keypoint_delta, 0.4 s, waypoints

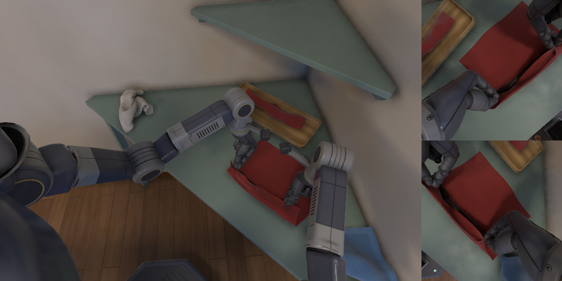R 199 736 308, -38 81 -45, 37 58 73, 0, tips 15 39 123, 24 47 125, 3 45 124, -10 43 56, -22 42 51. L 55 737 438, -40 80 -44, -68 -58 -45, 0, tips 16 -42 124, 23 -48 125, 7 -46 125, -10 -43 56, -22 -42 51. Base. Camera 776, -4 81 59, 100 5 0

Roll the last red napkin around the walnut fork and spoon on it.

R516515518490485488489488486t502519492i496490496m502494496r500500500l500500500 L515514518491485487490488486t502479491i497510496m497509494r500500500l501501500 B500500500
